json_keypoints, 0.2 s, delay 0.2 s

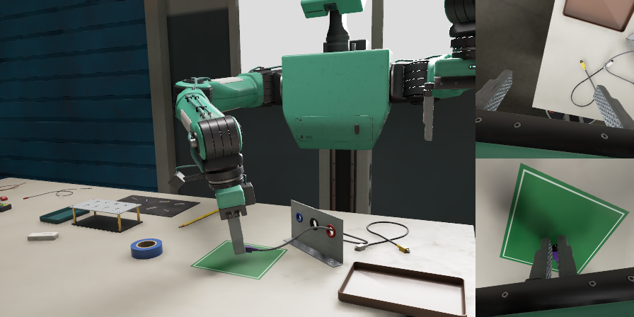R 756 -64 26, -6 13 -99, -88 -48 0, 9. L 664 317 232, 0 0 -100, 0 -100 0, 110. Camera 1432 234 324, -90 -39 -17, -39 92 -4
{"right": {"points": [763.5, -79.0, 145.3, 768.6, -56.9, 26.5, 743.0, -71.0, 26.4]}, "left": {"points": [664.4, 316.9, 351.8, 664.1, 251.9, 231.8, 664.1, 381.9, 231.8]}}

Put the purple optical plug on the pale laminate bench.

{"right": {"points": [765.5, -88.4, 135.4, 769.9, -66.3, 16.8, 746.1, -79.1, 16.6]}, "left": {"points": [664.1, 317.1, 351.8, 664.0, 252.1, 231.8, 663.9, 382.1, 231.8]}}
